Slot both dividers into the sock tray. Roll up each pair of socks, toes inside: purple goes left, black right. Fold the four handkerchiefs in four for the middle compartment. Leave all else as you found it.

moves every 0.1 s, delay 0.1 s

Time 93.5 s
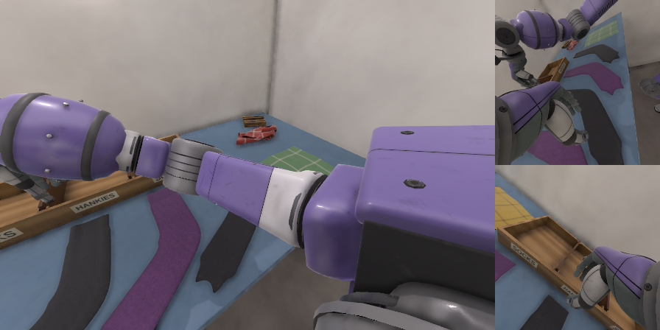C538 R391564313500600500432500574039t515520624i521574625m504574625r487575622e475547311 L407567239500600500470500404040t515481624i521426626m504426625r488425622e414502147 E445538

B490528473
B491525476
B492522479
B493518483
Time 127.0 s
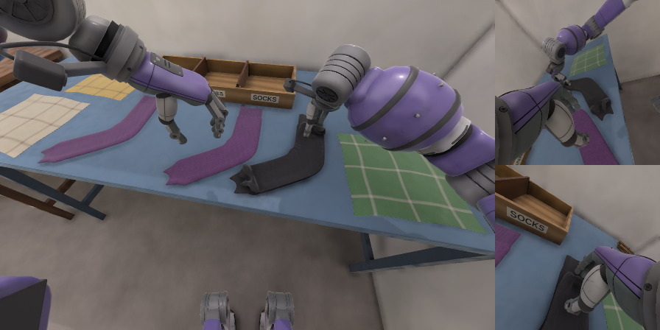C554 R547583348499600500545500589056t515511624i521582625m503583625r487583622e595552280 L474553310500600500405500469050t515486624i521421625m504421625r488421622e387506266 E500554

R500507500 L485494503
R500505500 L490496502
L495498502
hold
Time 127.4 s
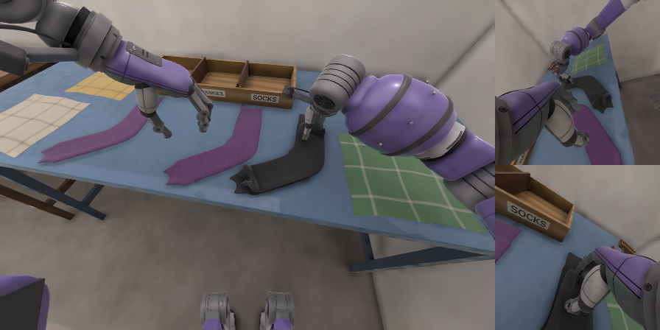C554 R547586348499600501545500589056t515511624i521583625m503583625r487583622e595553280 L469551311500600500405500469050t515486624i521421625m504421625r488421622e386507263 E500554

L500500500
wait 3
R500501500
R500502500
hold
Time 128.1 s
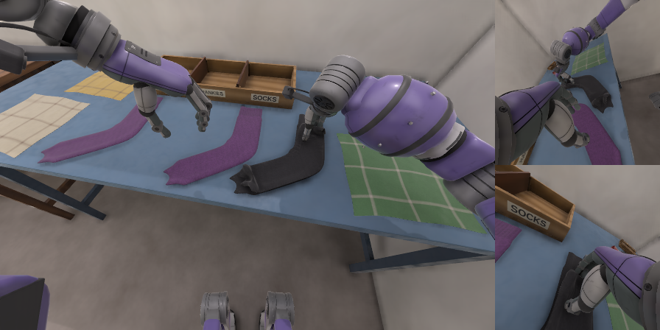C554 R547586348499600501545500589056t515511624i521583625m503583625r487583622e595553279 L469551311500600500405500469050t515486624i521421625m504421625r488421622e385507263 E500554

R500501500
R500501500t500499500i500501500m501501500r500501500
R500502501t500497500i500503500m501503500r500503500
R500502503t500499500i500501500m500501500r500501500
R500502504t500495500i500505500m500505500r500505500
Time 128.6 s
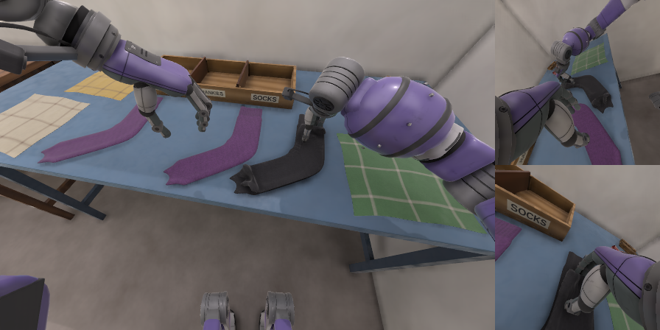C554 R547587348499600500545500589060t515510624i521584625m504584625r487585622e595553280 L469551311500600500405500469050t515486624i521421625m504421625r488421622e385507263 E500554

R500501504t500498500i500501500m500501500r500501500
R500501504t500493500i500506500m500506500r500506500
R500501503t500498500i500501500m500501500r500501500
R500501503t501493500i500506500m500506500r500506500
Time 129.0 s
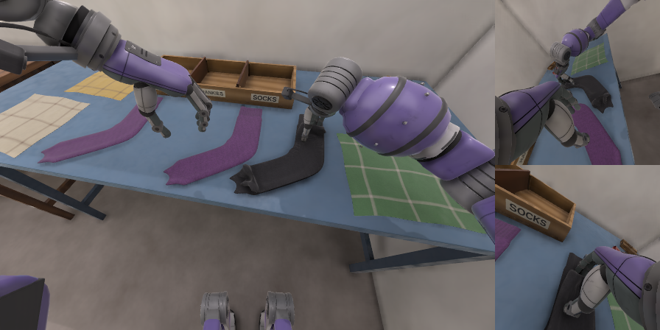C554 R547587349499600500545500590066t514506625i521587625m504587625r487588622e594553280 L469551311500600500405500469050t515486624i521421625m504421625r488421622e385507263 E500554

R500501504t501496500i500502500m500502500r500502500
R500502504t501491499i500507500m500507500r500507500
R500502503t501495499i500502500m500502500r500502500
R500502503t501490499i500507500m500508500r500507500
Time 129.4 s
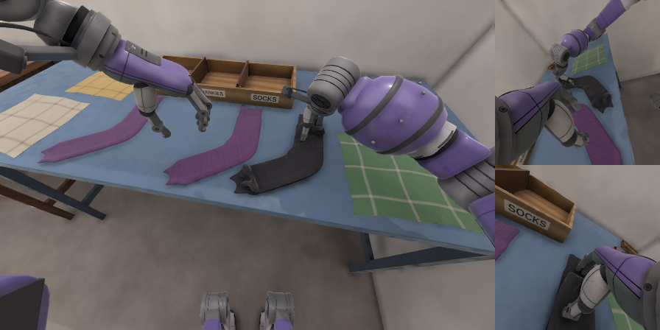C554 R547588351499600500545500589080t515498624i521594625m504593625r487595622e593553281 L469551311500600500405500469050t515486624i521421625m504421625r488421622e385507263 E500554

R500501504t501495500i500501500m500504500r500501500
R500501504t501491499i500506500m500510500r500506500
R500502503t501496499i500503500m500507500r500502500
R500501503t501492497i500507499m500513499r500507500
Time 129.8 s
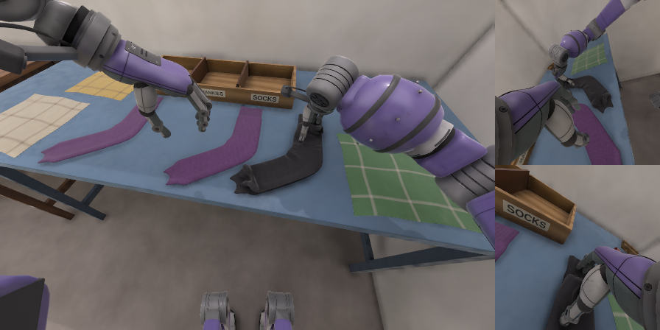C554 R547588353499600500545500590095t515489623i521600626m504599625r487600622e593553281 L469551311500600500405500469050t515486624i521421625m504421625r488421622e385507263 E500554

R500501503t501493497i500505499m500513499r500507500
R500501503m500511499
R500501501t501500500
Rt501504502
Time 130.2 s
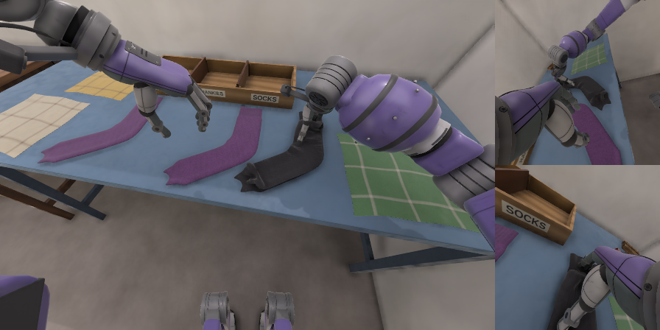C554 R547588354499600500545500590096t516482621i521606624m504612625r487607622e592553282 L469551311500600500405500469050t515486624i521421625m504421625r488421622e385507263 E500554

R501501500m500499500
Rt499504502m500498500
Rt498503501m500497500
R500501500t497504501m500496500
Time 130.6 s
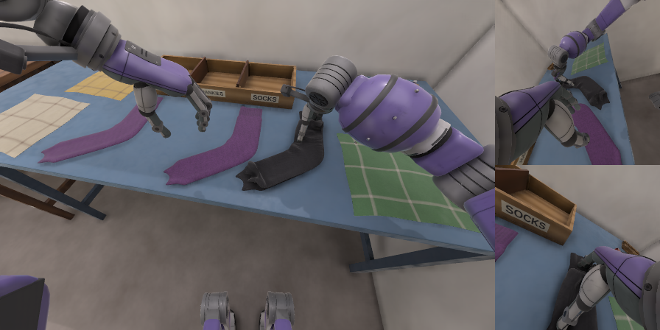C554 R547588354499600501545500590096t517485622i521606624m504612624r487607622e592553281 L469551311500600500405500469050t515486624i521421625m504421625r488421622e385507263 E500554

Rm500496501
Rm500496501
hold
Rt499502501m500496501
hold
Rt500502501
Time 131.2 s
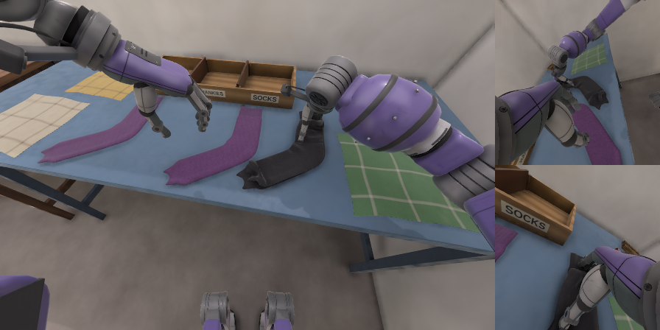C554 R547588354499600501545500589096t514488623i521606624m504608625r487607622e592553282 L469551311500600500405500469050t515486624i521421625m504421625r488421622e385507263 E500554

hold
Rm500497500
hold
hold
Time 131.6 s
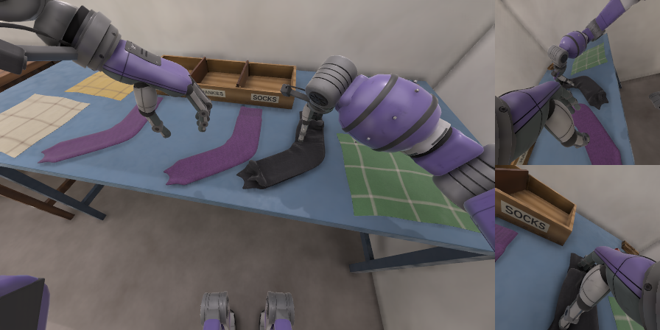C554 R547588354499600501545500589096t514488623i521606624m504606625r487607622e592553282 L469551311500600500405500469050t515486624i521421625m504421625r488421622e385507263 E500554

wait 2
Rt501501500m500499501 L499500501
L496500502500499500500
L491499503501498501500
L485497505502497503500
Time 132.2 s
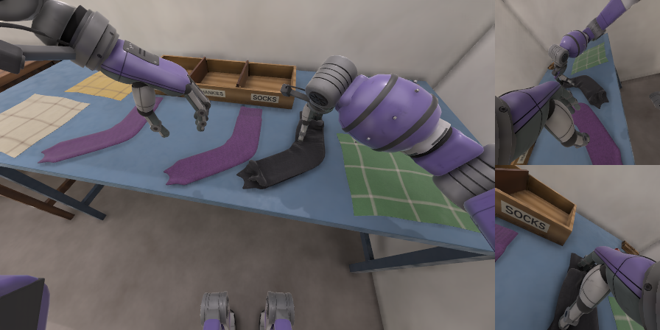C554 R547588354499600501545500589096t515488623i521606624m504606625r487607622e592553282 L467551312499600501405500468050t515486624i521421625m504421625r488421622e385507262 E500554

L480496507502495503500e495497489
L475496508502494503500e494496486
L471495507502493504500e493495483
Rt501502500m500500501 L467494507502492504500e493495481
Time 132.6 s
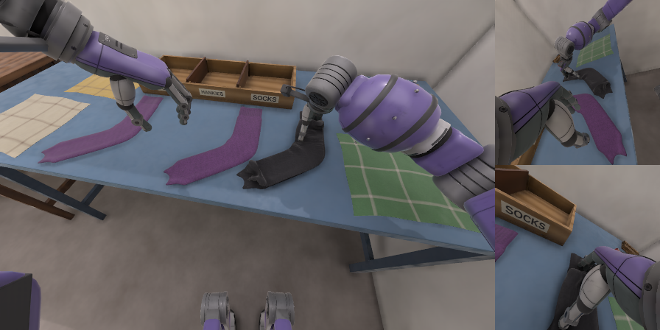C554 R547588354500600501545499590096t515488623i521606624m504605626r487607622e592553281 L456549315494600503409496459050t515486624i521421625m504421625r488421622e382506256 E500554

Rm500500501 L463494507502492504500e491500479
Rt500503501m500501500 L460494505503491504500e491502477
L458494503502490503500e491503475
Rt500503501m500500499 L458494502502490502500e492507477
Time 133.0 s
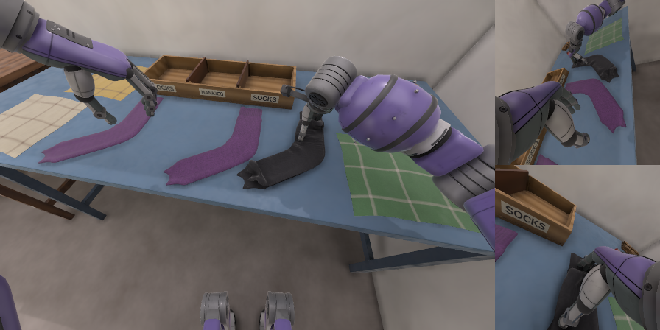C554 R547588354500600501545499589096t516490623i521606624m504606626r487607622e592553282 L439547318489599506416494447050t515486624i521421625m504421625r488421622e378506246 E500554

L458496500501491501500e492510477
L460498497501491500500e492514476
Rt500502500 L461500496501491499500e493519479
L466504496500492498500e495520483
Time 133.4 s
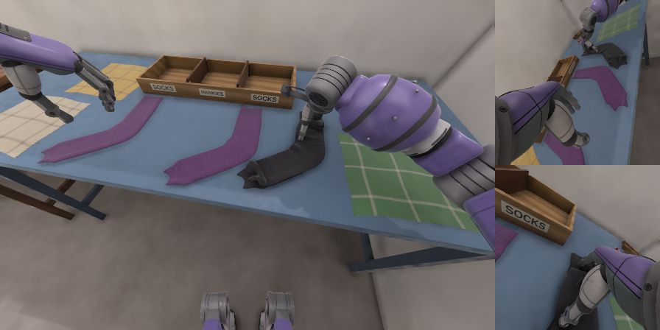C554 R547588354499600501545500589096t516491623i521606624m504606625r487607622e592553282 L423546317488599506423495437050t515486624i521421625m504421625r488421622e375511238 E500554

L471507496499494497500e496523487
Rt500501500 L477509496499496496500
Rm500500501 L483512498499497495500
Re500500500 L490513500498499495500e500526501
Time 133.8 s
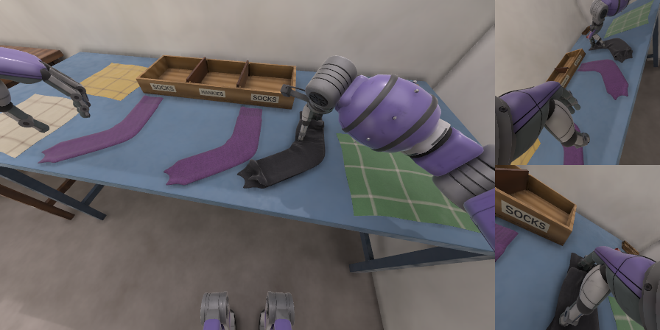C554 R547588354499600501545500590096t516491623i521606624m504606625r487607622e592553282 L410550315495600505428500430050t515486624i521421625m504421625r488421622e373524231 E500554

L495513502498501496500e502529508
L502513505499504495500e504530514
L508513507499505496500e505524516
L512511508499506497500e506520519
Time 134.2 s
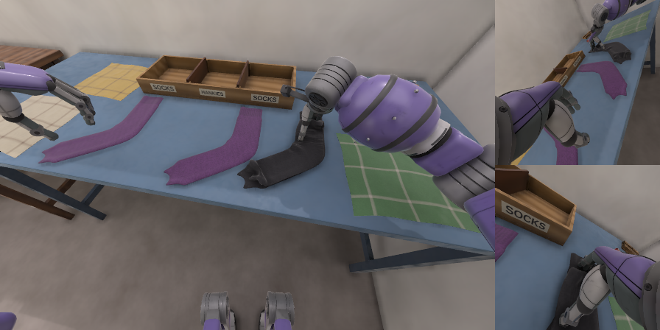C554 R547588354500600501545499589096t516491623i521606624m504606626r487607622e592553282 L411556317502600502426503433050t515486624i521421625m504421625r488421622e374537236 E500554

L516508510499507497500
L518505511499508498500
L519503511499509499500e509512525
Rm500500499 L520502511500509500500e508505523
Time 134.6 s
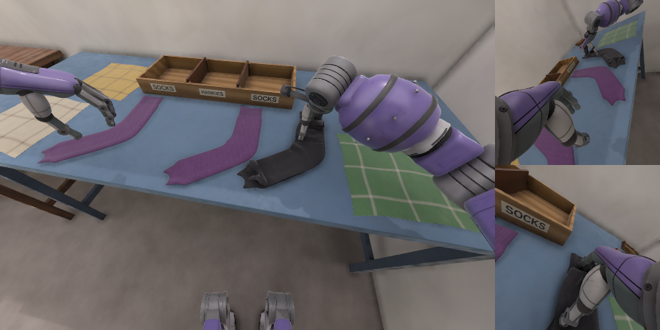C554 R547588354500600501545499589096t516491623i521606624m504606626r487607622e592553282 L419558321506600500418505443050t515486624i521421625m504421625r488421622e378543246 E500554

L520500511500508501500e508503522
L519499510500508502500e509502522
L517498509501507502500e508501519
Rm500500501 L515497507501506502500e507499516
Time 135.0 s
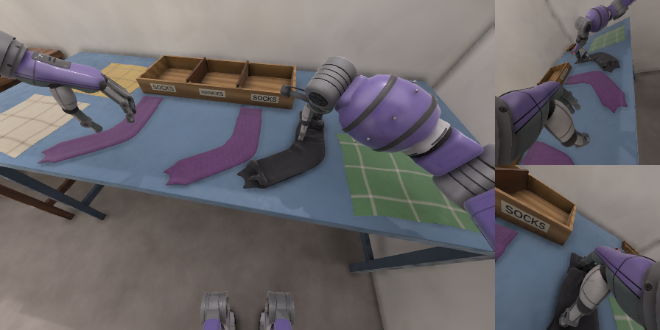C554 R547588354499600501545500589096t516491623i521606624m504606625r487607622e592553281 L427558325503600500412502453050t515486624i521421625m504421625r488421622e382544256 E500554

L513497505500506502500e506498514
L511497505500505502500e505498512
L508498504500503501500e504499509
L505498503500502501500e503499506
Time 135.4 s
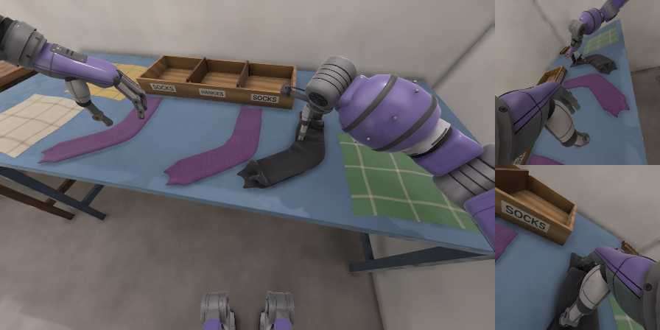C554 R547588354500600501545500589096t516491623i521606624m504606625r487607622e592553282 L431556327500600500408500460050t515486624i521421625m504421625r488421622e384543261 E500554

hold
L501500500
hold
hold
R500492500t500505501i500497501m500496500r500496500
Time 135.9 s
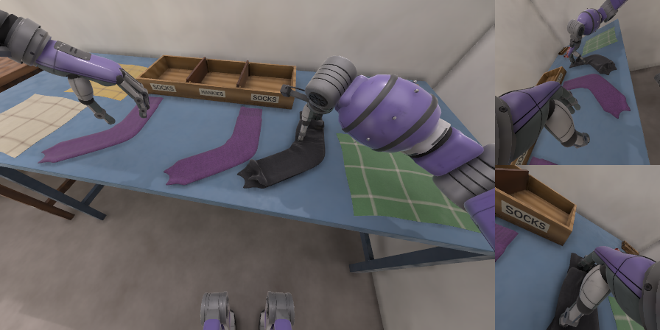C554 R547588354500600501545499589096t516491623i521606624m504606625r487607622e592553282 L432556327500600500408500461050t515486624i521421625m504421625r488421622e385543262 E500554

R500481500499500500500t499506502i500495501m500494500r500494500
R497469497t499503502r500496499
R494466492500498500500t499499501i500498500m500497500r500497499
R494475492500492500500
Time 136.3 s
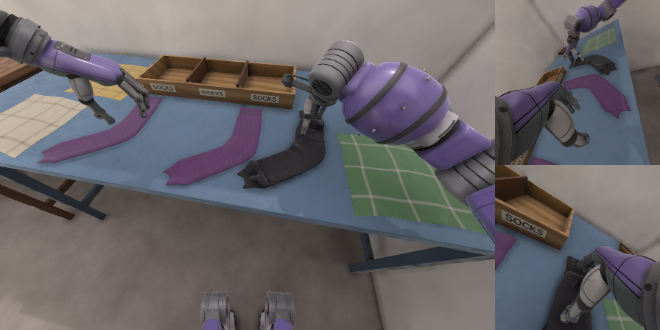C554 R547581353499600500545500589090t515495625i521601625m504601625r487602622e592551283 L432556327500600500408500461050t515486624i521421625m504421625r488421622e384543262 E500554

R495487493499486500500t500500499i500499500m500498500r500498500
R495494493499483500500t500505501i500496501
R495496492499482500500t500500499i500498500m500498500r500498500
R494497491499482499500t500502500i500498500e511495493
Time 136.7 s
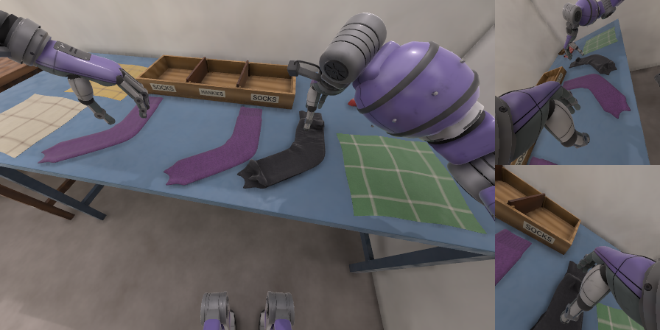C554 R544573350500600499528501596088t515496625i521599626m504599625r487600621e595548282 L432556327500600500408500461050t515486624i521421625m504421625r488421622e384543262 E500554

R493497490499482499500t500509501i500495501m500497500r500498500
R493497490499483500500t500502500i500499500m500499500
R493497489499483500500t500508501i500496501m500497500r500498500
R492498489499483500500t500496499i500502499m500499500
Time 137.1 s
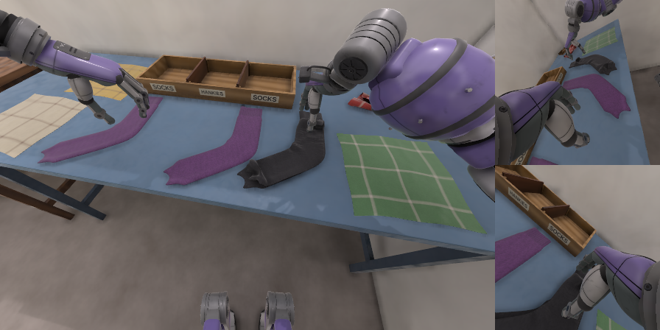C554 R541572345501600498498502600080t515501625i521595626m504597625r487598621e600546278 L432556327500600500408500461050t515486624i521421625m504421625r488421622e385543262 E500554

R492498489499483500500t500502500i499500500m500498500r500498500
R492498489499483500500t501510500i500495500m500496500
R493498489499482500500t500498500i500501500m500499500r500498500
R493498489499483500500t500503500i500498500m500498500
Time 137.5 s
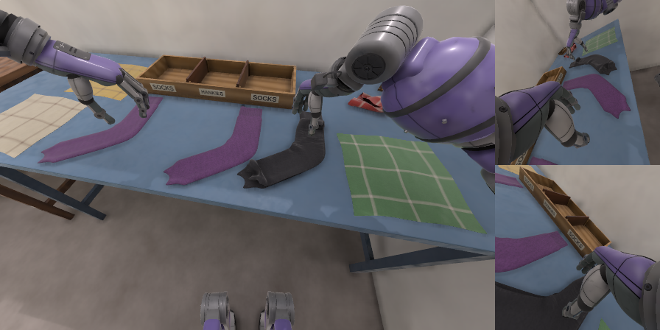C554 R537571340503600497472503596071t515507625i521592626m504593625r487595621e602546276 L432556327500600500408500461050t515486624i521421625m504421625r488421622e385543262 E500554

R492498488499483500500t500494499i500501499r500498500
R492498489499483500500t500500499i500501500
R492498489499482499500t500508500i500496500m500496500r500498500e503496498
R492498489499482499500t500500499i500499500m500499500
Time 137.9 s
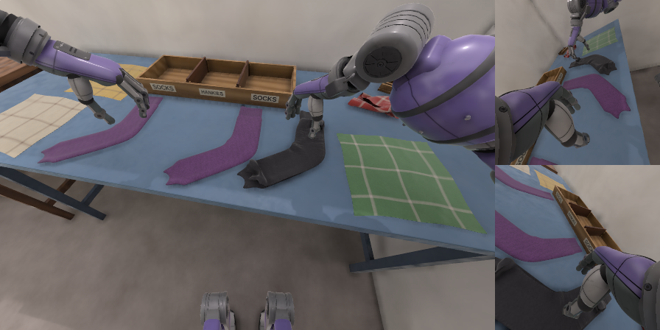C554 R534570335504600497448505585074t515503625i521594626m504592625r487593621e603545275 L432556327500600500408500461050t515486624i521421625m504421625r488421622e385543262 E500554

R492498488499483500500t500506500i500495500m500497500r500498500
R492498489499483500500t500495499i500500499m500501500
R493498489499483500500t500497500m500499500r500498500
R492498489499482500500i500501500
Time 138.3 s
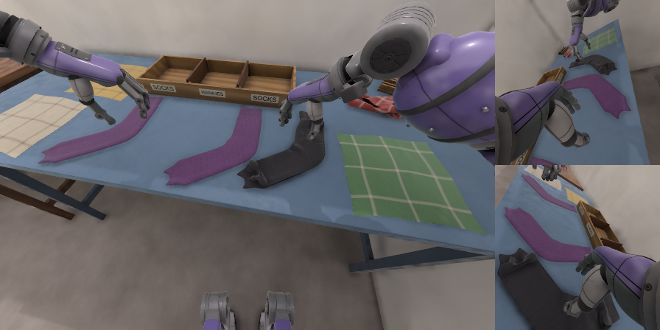C554 R530569330506600497427506568068t515506624i521589625m504590625r487591621e603545275 L432556327500600500408500461050t515486624i521421625m504421625r488421622e384543262 E500554

R492498488499482500500t501500500i500499500m500498500r500498500
R492498489499483499500t500501500m500499500
R492498489499483499500t500502500i500498500m500498500r500498500
R492498489499483500500t500506500i500497500m500498500
